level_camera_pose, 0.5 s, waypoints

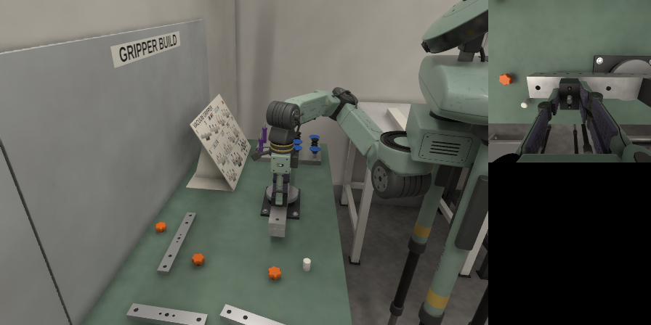R 99 508 792, 0 100 0, 17 0 99, 31. Base. Camera 644, -1 45 89, 100 1 0
R525627448500600500517500599031 B500500500

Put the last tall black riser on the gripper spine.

R525630448500600500517500599020
